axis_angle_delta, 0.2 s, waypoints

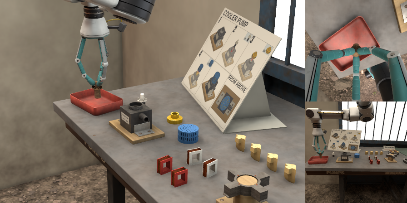R 450 -12 87, 0 0 -100, -89 -46 0, 7, tips 0 -9 199, 8 5 199, -9 6 199. Camera -300 -1288 609, 56 74 -37, 80 -60 0

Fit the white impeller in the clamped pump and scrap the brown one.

position: 0.1 0.0 -2.8; gripper: 0.0; thumb: 0.0 1.0 -0.3; index: -1.3 -0.7 -0.5; middle: 1.4 -0.8 -0.5
